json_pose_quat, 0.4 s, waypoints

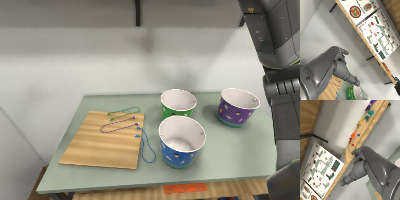R 503 -259 618, 82 57 8, 57 -81 -15, 72, tips 15 -12 123, 16 105 124, 6 44 74, -10 40 66, -21 39 60. L 458 176 496, 33 -94 -6, -94 -33 8, 72, tips 15 12 123, 16 -106 124, 6 -44 74, -10 -40 66, -22 -39 59. Base. Camera 89 -35 567, 72 -33 -61, -40 -92 1
{"right": {"position": [0.503, -0.259, 0.618], "rotation": [0.273, -0.660, -0.150, -0.684], "gripper": 0.072, "thumb": [0.015, -0.012, 0.123], "index": [0.016, 0.105, 0.124], "middle": [0.006, 0.044, 0.074], "ring": [-0.010, 0.040, 0.066], "little": [-0.021, 0.039, 0.060]}, "left": {"position": [0.458, 0.176, 0.496], "rotation": [0.420, 0.609, -0.396, 0.544], "gripper": 0.072, "thumb": [0.015, 0.012, 0.123], "index": [0.016, -0.106, 0.124], "middle": [0.006, -0.044, 0.074], "ring": [-0.010, -0.040, 0.066], "little": [-0.022, -0.039, 0.059]}, "base": [0.000, 0.000, 0.000]}

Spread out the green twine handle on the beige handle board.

{"right": {"rotation": [0.273, -0.661, -0.150, -0.683], "index": [0.015, 0.106, 0.124], "middle": [0.006, 0.044, 0.075], "little": [-0.021, 0.039, 0.061]}, "left": {"position": [0.501, 0.168, 0.460], "rotation": [0.200, 0.652, -0.486, 0.547], "gripper": 0.071, "index": [0.015, -0.106, 0.124], "middle": [0.006, -0.044, 0.075], "little": [-0.021, -0.039, 0.060]}}
